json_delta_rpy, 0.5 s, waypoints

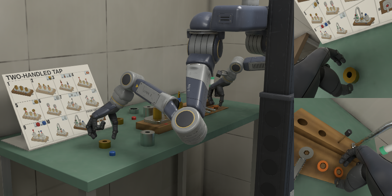R 394 -386 38, 0 0 -100, 99 -16 0, 39, tips 15 20 125, 24 73 126, 7 73 126, -10 40 66, -21 39 59. L 389 400 46, 0 0 -100, -86 -51 0, 59, tips 15 -10 124, 24 -83 125, 7 -84 125, -10 -40 66, -21 -39 59. Base. Camera -678 1372 487, 65 -74 -20, -75 -66 0

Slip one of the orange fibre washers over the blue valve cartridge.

{"right": {"position": {"x": -0.5, "y": -0.8, "z": -11.8}, "grip": 0.19, "thumb": {"thumb_x": 0.1, "thumb_y": 9.4, "thumb_z": 0.0}, "index": {"index_x": 0.0, "index_y": -11.6, "index_z": 0.0}, "middle": {"middle_x": 0.0, "middle_y": -12.0, "middle_z": 0.0}, "ring": {"ring_x": 0.0, "ring_y": 0.0, "ring_z": 0.1}, "little": {"little_x": 0.2, "little_y": -0.1, "little_z": 0.1}}, "left": {"position": {"x": 0.0, "y": -0.4, "z": 0.2}, "thumb": {"thumb_x": 0.1, "thumb_y": -0.1, "thumb_z": 0.0}, "index": {"index_x": -0.1, "index_y": -0.1, "index_z": -0.2}, "middle": {"middle_x": 0.0, "middle_y": -0.1, "middle_z": 0.0}, "ring": {"ring_x": 0.0, "ring_y": 0.0, "ring_z": -0.1}, "little": {"little_x": 0.4, "little_y": 0.2, "little_z": 0.1}}}
